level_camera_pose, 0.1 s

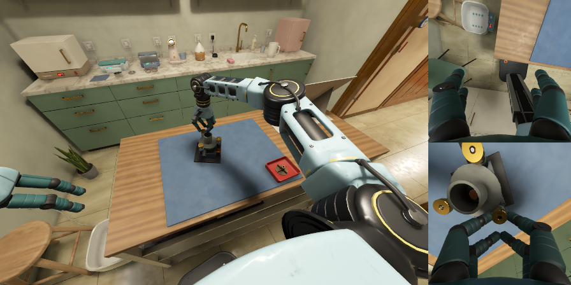R -45 460 529, 0 100 -1, -92 0 39, 19, tips 18 -17 130, 19 18 131, -19 7 127, -19 -6 127. L -329 282 81, 0 100 0, 88 0 47, 112, tips 19 66 131, 19 -66 131, -19 -66 131, -19 66 131. Base. Head -28 47. Camera 577, 0 73 69, 100 0 0
R489615382500600499408500539019t500500500i500500500m500500500r500500500 L418570270500600500588500547112t500500500i500500500m500500500r500500500 B500500500 E500500

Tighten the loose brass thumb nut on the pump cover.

R487615383500600499400500504024t500496500i500504500m500504500r500496500 E501500
